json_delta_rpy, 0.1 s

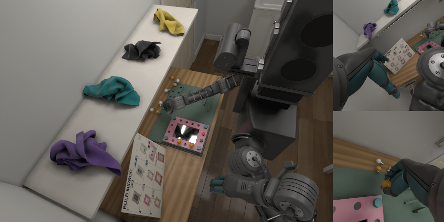R 528 -115 100, 0 0 -100, 87 -50 0, 21, tips 15 28 124, 24 64 126, 6 64 125, -10 42 56. L 72 374 574, 0 0 -100, -100 0 0, 96, tips 15 12 123, 21 -106 124, 4 -106 125, -13 -107 122. Base. Camera 159 537 1250, 28 -47 -84, -93 -36 -11

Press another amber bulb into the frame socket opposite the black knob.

{"right": {"position": {"x": -8.9, "y": 26.3, "z": 0.7}, "grip": 0.06}}
